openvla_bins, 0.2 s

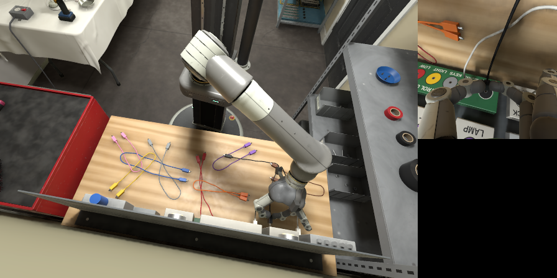R 213 271 717, -25 80 55, 97 20 15, 6, tips 0 -16 157, 30 117 164, 0 13 160, -30 126 155. Base. Camera 1666, 3 -46 -89

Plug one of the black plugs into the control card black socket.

128 130 128 129 128 128 0 128 128 128 128 128 128 128 128 128 128 128 128 128 128 128
